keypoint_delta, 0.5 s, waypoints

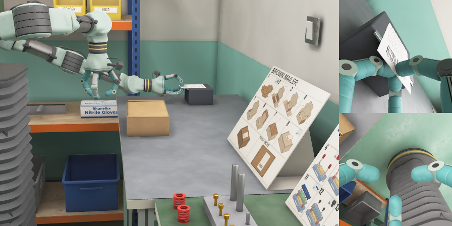R -229 380 1542, 0 100 0, -89 0 -46, 44, tips 0 -30 132, 26 15 133, -26 15 133. L 72 465 2106, 99 6 14, 6 -100 0, 0, tips 0 8 132, 5 -4 133, -6 -4 132. Base. Camera 1288, 1 27 96, 100 -2 0

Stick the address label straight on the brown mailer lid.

R581513538556474533553510529t500500500i500500500m500500500 L486450484t500491494i487508489m512507490 B500500500
